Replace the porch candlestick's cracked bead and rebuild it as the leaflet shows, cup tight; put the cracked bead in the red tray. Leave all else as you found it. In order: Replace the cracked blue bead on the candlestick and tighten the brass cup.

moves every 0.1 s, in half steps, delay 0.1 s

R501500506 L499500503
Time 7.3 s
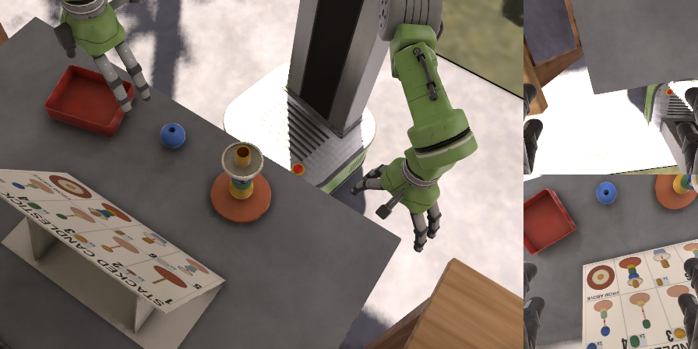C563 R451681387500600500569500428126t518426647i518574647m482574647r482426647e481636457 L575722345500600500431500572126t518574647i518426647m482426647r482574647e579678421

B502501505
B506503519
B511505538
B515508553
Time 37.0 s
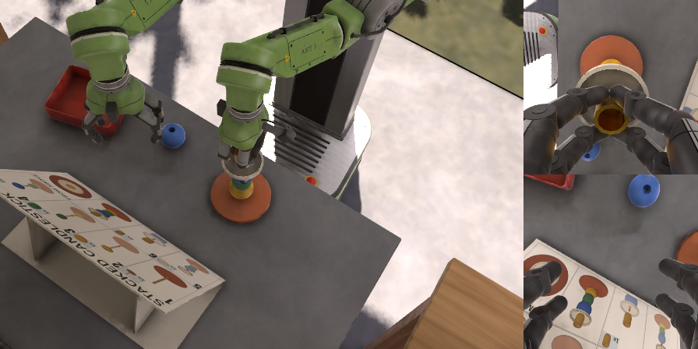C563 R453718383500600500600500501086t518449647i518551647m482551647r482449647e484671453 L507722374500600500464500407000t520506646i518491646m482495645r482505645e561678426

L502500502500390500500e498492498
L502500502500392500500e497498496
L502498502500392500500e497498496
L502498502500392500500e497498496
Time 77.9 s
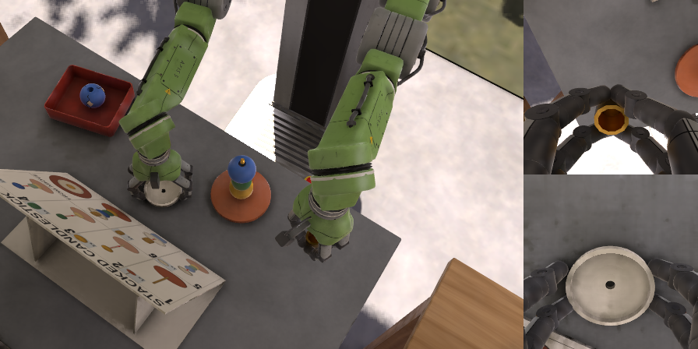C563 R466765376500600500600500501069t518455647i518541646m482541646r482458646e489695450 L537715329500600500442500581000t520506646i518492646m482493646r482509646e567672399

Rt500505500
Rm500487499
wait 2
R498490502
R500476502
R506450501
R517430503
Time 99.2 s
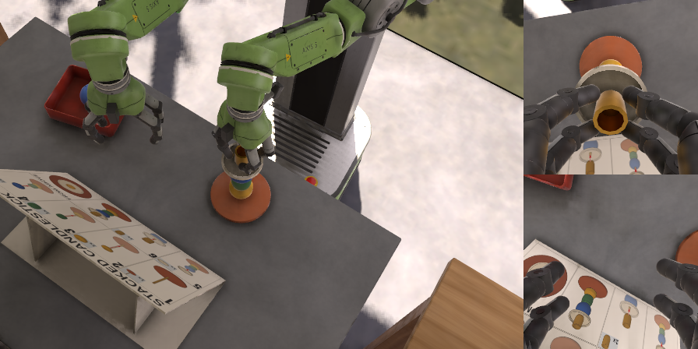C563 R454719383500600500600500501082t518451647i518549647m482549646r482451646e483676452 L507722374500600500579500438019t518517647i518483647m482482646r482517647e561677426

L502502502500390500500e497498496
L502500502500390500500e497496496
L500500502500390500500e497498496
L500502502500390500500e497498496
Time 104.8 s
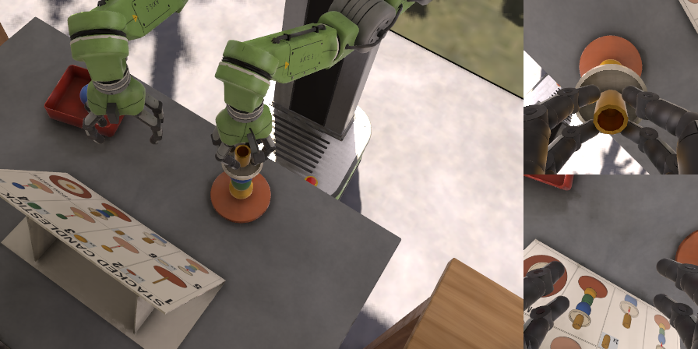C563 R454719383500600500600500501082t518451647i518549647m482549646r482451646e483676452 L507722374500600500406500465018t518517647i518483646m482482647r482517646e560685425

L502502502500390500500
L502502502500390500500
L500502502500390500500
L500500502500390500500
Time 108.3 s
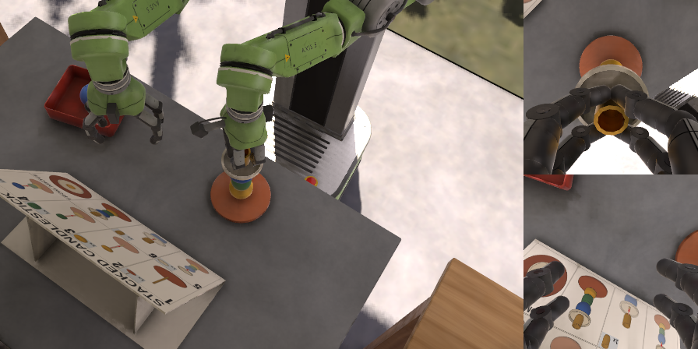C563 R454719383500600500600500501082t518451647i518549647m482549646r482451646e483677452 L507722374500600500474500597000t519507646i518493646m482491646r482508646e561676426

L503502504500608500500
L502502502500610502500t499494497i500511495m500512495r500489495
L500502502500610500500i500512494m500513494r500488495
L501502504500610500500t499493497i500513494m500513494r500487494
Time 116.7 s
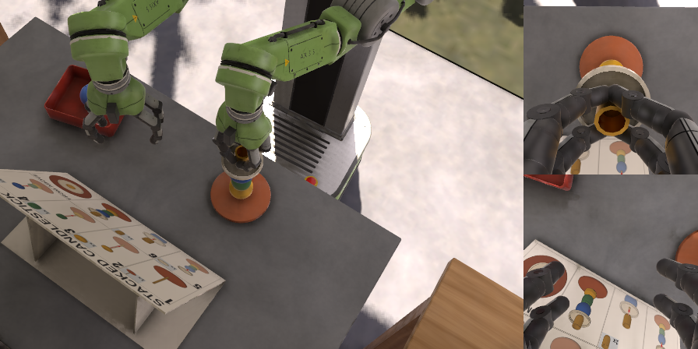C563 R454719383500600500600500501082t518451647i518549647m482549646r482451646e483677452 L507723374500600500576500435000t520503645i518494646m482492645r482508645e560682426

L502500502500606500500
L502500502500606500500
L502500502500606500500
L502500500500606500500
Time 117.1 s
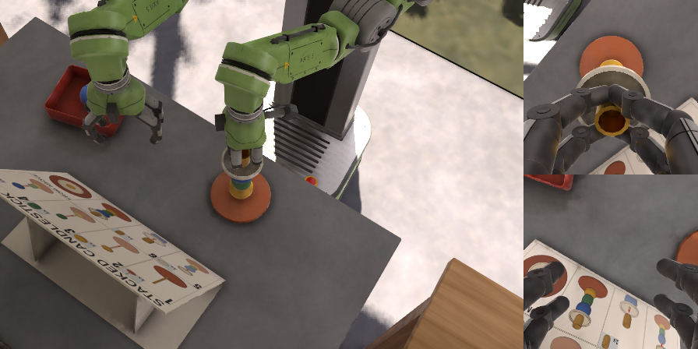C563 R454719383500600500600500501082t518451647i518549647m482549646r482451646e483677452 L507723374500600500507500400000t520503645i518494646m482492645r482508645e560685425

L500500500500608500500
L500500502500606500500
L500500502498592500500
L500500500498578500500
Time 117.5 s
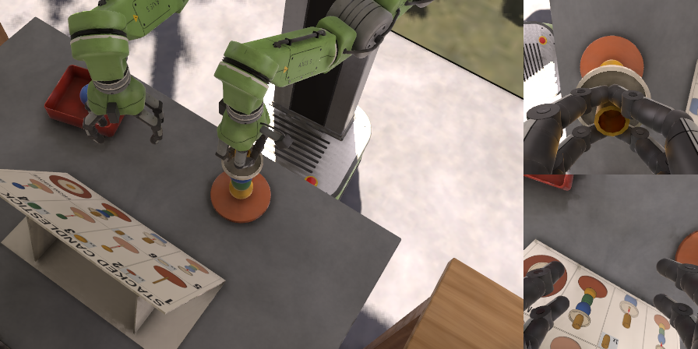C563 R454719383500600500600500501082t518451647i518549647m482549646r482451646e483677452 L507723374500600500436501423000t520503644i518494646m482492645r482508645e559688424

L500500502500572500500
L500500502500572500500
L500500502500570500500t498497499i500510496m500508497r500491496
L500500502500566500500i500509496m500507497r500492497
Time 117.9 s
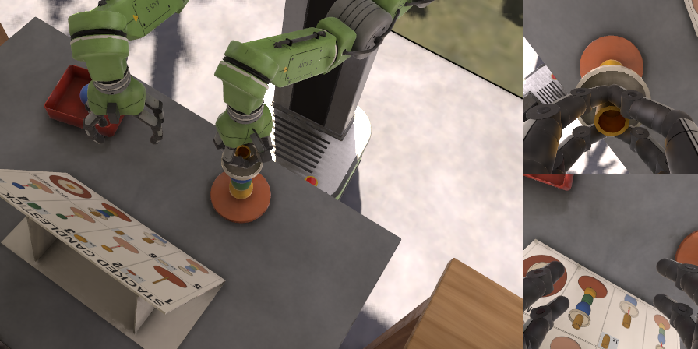C563 R454719383500600500600500501082t518451647i518549647m482549646r482451646e483677452 L507723374500600500406500467000t520502644i518494646m482493645r482508645e559689424

L500500502500542500500i500510496m500508497r500491496
L500500502500516500500t499496498i500512495m500509496r500489495
Lm500510496r500488495e508462509
Li500512494
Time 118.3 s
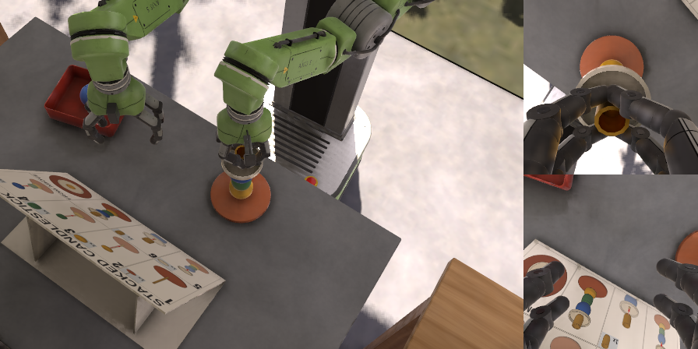C563 R454719383500600500600500501082t518451647i518549647m482549646r482451646e483677452 L507723374501600500400501491000t520502644i518494646m482494645r482509646e559688424

Lm500509496
Lt499502500i500506497m500504498r500494497
L498500502t499511501i500495499m500494500r500504499
Lt499517502i500488501m500487501r500510501
Lt499518502i500487501m500486501r500511501
Lt498513501i500487501m500488501r500511501
Lt499504501i500494501m500495501r500505501
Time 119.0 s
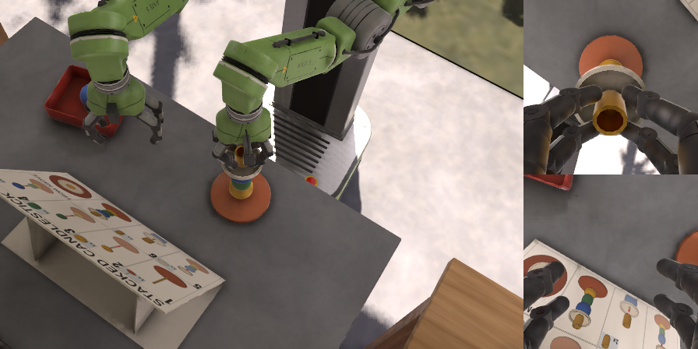C563 R454719383500600500600500501082t518451647i518549647m482549646r482451646e483677452 L507723374500600500400500491020t519519646i518483647m482482646r482518646e559688424

Li500499500m500499500r500501500
L502498502t500503500i500497500m500497500r500504500
L502484502t500509500i500491500m500491500r500509500
L504468499t500514500i500485500m500486500r500515500
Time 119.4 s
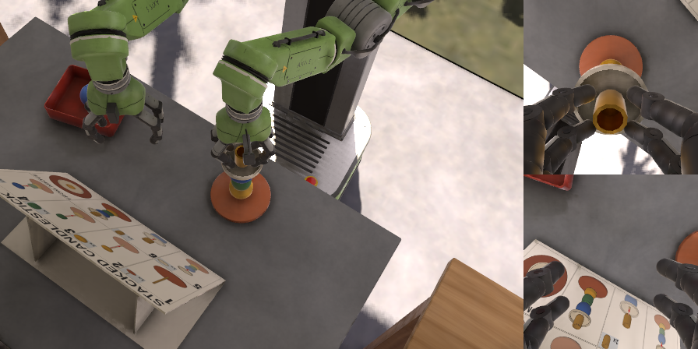C563 R454719383500600500600500501082t518451647i518549647m482549646r482451646e483677452 L507722374501600500400501491029t518523647i518478647m482478646r482522647e559688424

L508452490498496500500t500514500i500486500m500486500r500514500
L518450478498490500500t500509500
L533466454500482500500
L547488433500474500500
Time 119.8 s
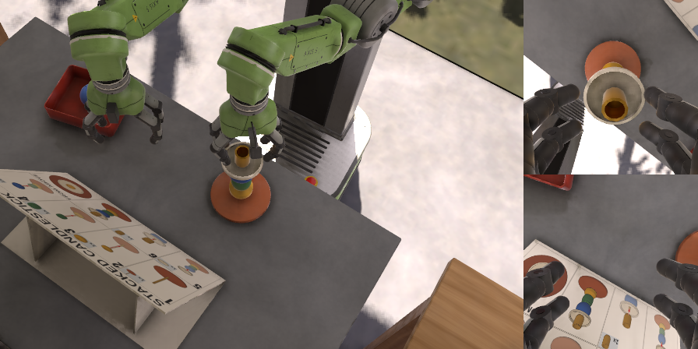C563 R454719383500600500600500501082t518451647i518549647m482549646r482451646e483677452 L509713370500600499401500486058t518537647i518464647m482464646r482537647e559680423

L554498424500468500500
L556500423500468500500i500499500
L554498426500470500500
L551498432498472500500
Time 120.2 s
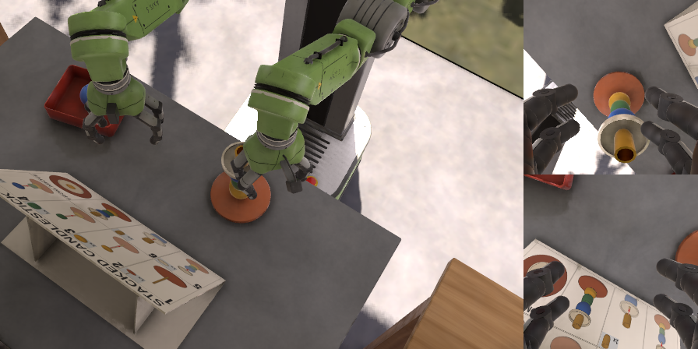C563 R454719383500600500600500501082t518451647i518549647m482549646r482451646e483677452 L520712354501600501406501465060t518538647i518462647m482463646r482538647e561677414

L540500447498476500500
L529500461498482500500
L516500480498490500500
hold
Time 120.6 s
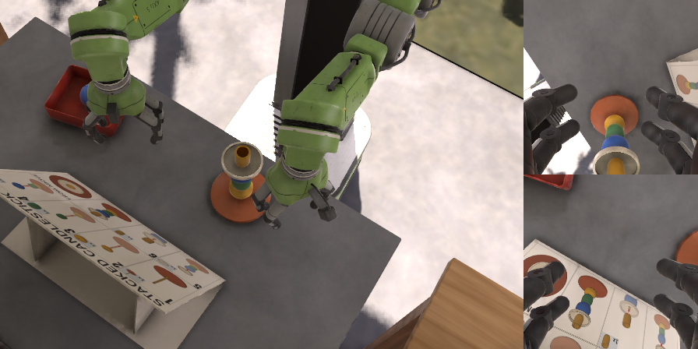C563 R454719383500600500600500501082t518451647i518549647m482549646r482451646e483677452 L528712343500600501413501450060t518538647i518462647m482463646r482538647e563675407

hold
hold
hold
hold
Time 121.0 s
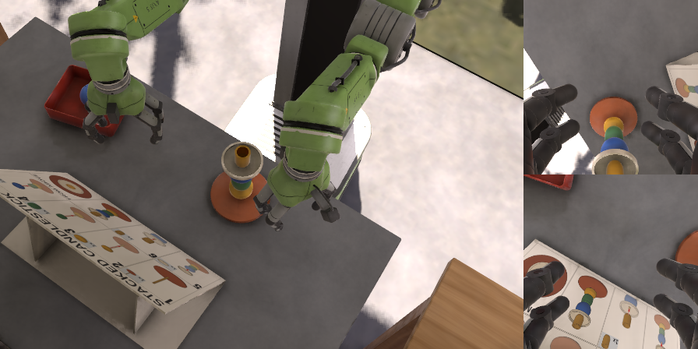C563 R454719383500600500600500501082t518451647i518549647m482549646r482451646e483677452 L528711343500600500413500450060t518538647i518462647m482463646r482538647e564675406

hold
hold
L500500502
hold
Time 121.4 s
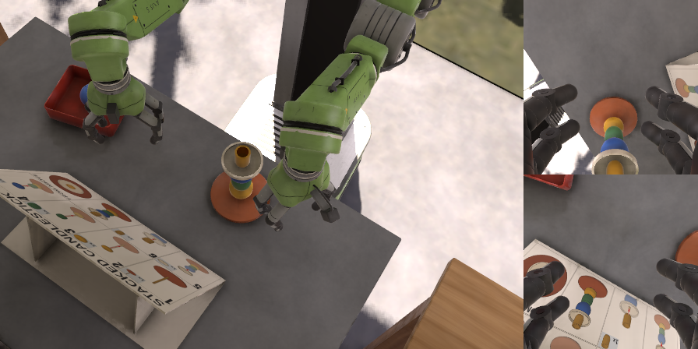C563 R454719383500600500600500501082t518451647i518549647m482549646r482451646e483677452 L528712343500600500413500450060t518538647i518462647m482463646r482538647e564675406

hold
hold
hold
hold
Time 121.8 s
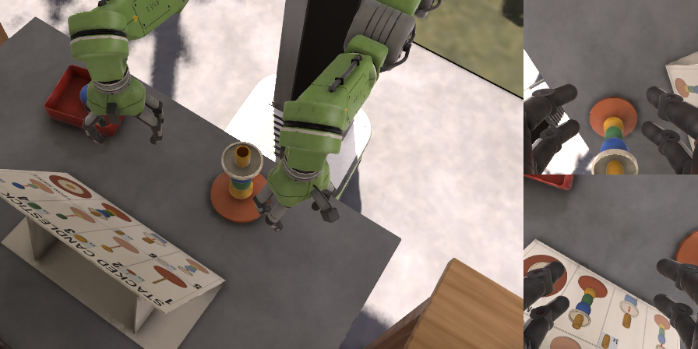C563 R454719383500600500600500501082t518451647i518549647m482549646r482451646e483677452 L528711343500600500413500450060t518538647i518462647m482463646r482538647e564675406

done
